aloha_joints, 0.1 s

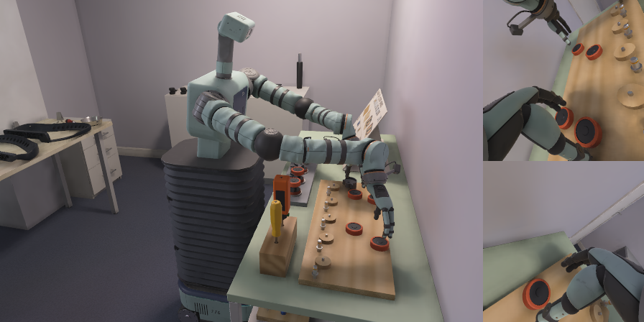R joints 73 53 -59 56 77 -104 125, 647 -443 91, 0 0 -100, 28 -96 0, 74, tips 13 -4 105, 20 83 106, 5 83 106. L joints 81 3 -54 54 68 -70 37, 578 -162 86, 0 1 -100, -71 71 1, 74, tips 13 5 104, 20 -82 106, 5 -82 105. Torso joints 225. Base. Camera 542 -1339 661, -29 87 -40, 96 29 -5
[1.412, 0.053, -0.934, 0.947, 1.193, -1.230, 0.640, 0.92, 0.013, 0.005, 0.104, 0.020, -0.082, 0.106, 0.005, -0.082, 0.105, 1.268, 0.922, -1.032, 0.970, 1.340, -1.823, 2.186, 0.92, 0.013, -0.004, 0.105, 0.020, 0.083, 0.106, 0.005, 0.083, 0.106, 0.225, 0.000, 0.000, 0.000]

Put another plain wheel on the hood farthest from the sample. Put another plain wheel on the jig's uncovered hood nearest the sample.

[1.414, 0.047, -0.933, 0.932, 1.186, -1.215, 0.633, 0.92, 0.013, 0.004, 0.104, 0.020, -0.082, 0.105, 0.005, -0.082, 0.105, 1.270, 0.896, -1.037, 0.920, 1.317, -1.799, 2.185, 0.92, 0.013, -0.005, 0.105, 0.020, 0.084, 0.106, 0.005, 0.082, 0.106, 0.225, 0.000, 0.000, 0.000]
